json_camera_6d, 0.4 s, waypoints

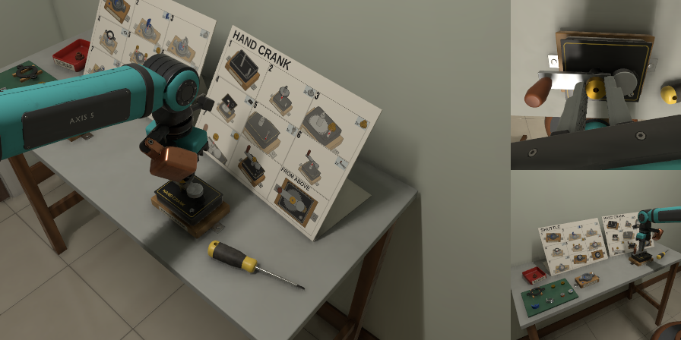R -150 8 989, 0 71 70, 90 31 -31, 22. Base. Camera 1602, 0 -71 -71
{"arm": {"position": [-0.150, 0.008, 0.989], "rotation": [0.438, -0.633, 0.638, 0.899, 0.310, -0.310], "gripper": 0.022}, "base": [0.000, 0.000, 0.000]}

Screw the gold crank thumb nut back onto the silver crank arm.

{"arm": {"position": [-0.150, 0.010, 0.989], "rotation": [0.452, -0.627, 0.634, 0.892, 0.319, -0.320], "gripper": 0.035}, "base": [0.000, 0.000, 0.000]}
